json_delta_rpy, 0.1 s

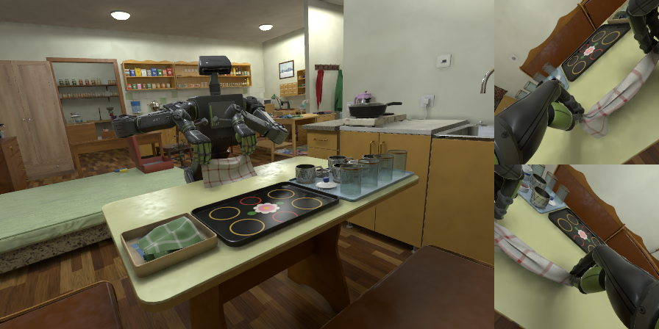R 466 -262 104, 15 2 -99, 96 23 15, 0, tips 15 38 125, 20 51 126, 4 50 126, -12 47 122, -28 49 109. L 445 -66 104, 14 0 -99, -99 5 -14, 0, tips 12 -37 124, 21 -47 124, 4 -50 125, -13 -47 122, -28 -49 109. Base. Camera 1462 -619 328, -85 47 -23, 50 87 -7

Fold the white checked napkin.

{"right": {"position": {"x": 0.1, "y": 0.2, "z": 6.4}, "rotation": {"roll": -0.4, "pitch": 1.3, "yaw": -0.3}}, "left": {"position": {"x": 0.8, "y": 0.4, "z": 7.0}, "rotation": {"roll": 0.2, "pitch": 1.0, "yaw": 0.2}}}
